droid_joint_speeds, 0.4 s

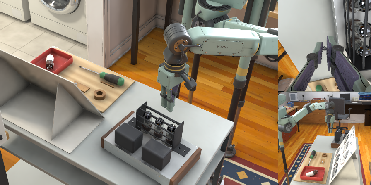R joints -61 109 73 108 67 99 -119, 664 22 127, 0 0 -100, 93 -37 0, 8. Torso joints 608. Base. Camera 1631 356 1037, -69 -32 -65, -45 89 4

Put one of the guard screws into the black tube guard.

[-0.20, -0.08, 0.05, -0.40, 0.17, 0.11, 0.35, 0.95, 0.001, 0.000, 0.000, 0.000]
